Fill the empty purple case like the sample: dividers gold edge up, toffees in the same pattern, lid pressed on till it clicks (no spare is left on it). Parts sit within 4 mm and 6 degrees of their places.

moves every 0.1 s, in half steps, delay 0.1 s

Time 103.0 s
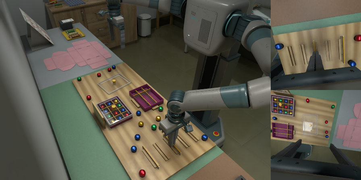C540 R468632518500600500448500585128e467580602 L536689375501600500415500448002e611587355

L502478501
L500458504499502502500
L498436515499516502500
L493428529500530500500
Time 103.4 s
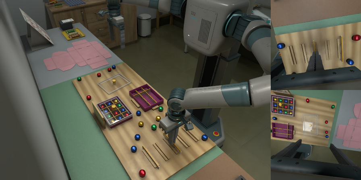C540 R468632518500600500448500585128e467581602 L536685375500600500414500448002e612585355

L485434550500540500500e477466507
L479452567501544498500e458470511
L476470582501546498500
L475484588501546498500
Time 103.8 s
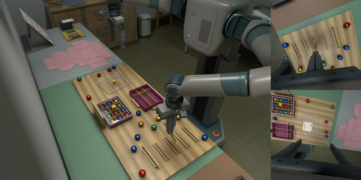C540 R468632518500600500448500585128e467581602 L533675383500600500405500469002e610580356

L473490592500546500500
L473496592500546500500
L474498590502546501500
L474498590502546501500e430496524
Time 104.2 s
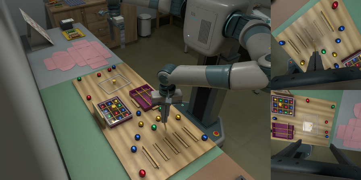C540 R468632518500600500448500585128e467581602 L528673398500600499400500496002e600578359

L474498590502546501500
L473498592500546500500
L473500592500546500500
L473500592502546501500
